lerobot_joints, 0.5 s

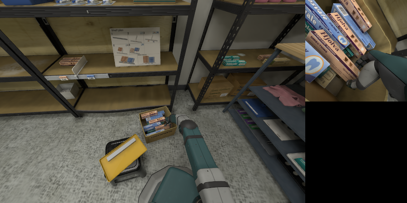R joints -38 92 53 12 -19, 556 392 116, -4 -28 -96, 57 78 -25, 45, tips 16 16 124, 21 77 126, 4 77 125. Torso joints 179. Base. Head 35 49. Camera 4 218 1129, 54 38 -75, 58 -81 0
{"j1.pos": -38.1, "j2.pos": 91.9, "j3.pos": 52.9, "j4.pos": 11.7, "j5.pos": -19.3, "grip.pos": 47, "thumb_x.pos": 15.5, "thumb_y.pos": 16.4, "thumb_z.pos": 124.2, "index_x.pos": 20.8, "index_y.pos": 77.2, "index_z.pos": 125.6, "middle_x.pos": 4.1, "middle_y.pos": 76.6, "middle_z.pos": 125.4, "t1.pos": 179.3, "forward.pos": 0.0, "left.pos": 0.0, "turn_left.pos": 0.0, "pan.pos": 35.4, "tilt.pos": 48.6}

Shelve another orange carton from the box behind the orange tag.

{"j1.pos": -42.0, "j2.pos": 90.6, "j3.pos": 56.1, "j4.pos": 10.3, "j5.pos": -14.3, "grip.pos": 47, "thumb_x.pos": 15.4, "thumb_y.pos": 16.6, "thumb_z.pos": 124.2, "index_x.pos": 20.8, "index_y.pos": 77.4, "index_z.pos": 125.5, "middle_x.pos": 4.1, "middle_y.pos": 76.7, "middle_z.pos": 125.4, "t1.pos": 179.3, "forward.pos": 0.0, "left.pos": 0.0, "turn_left.pos": 0.0, "pan.pos": 35.4, "tilt.pos": 48.6}
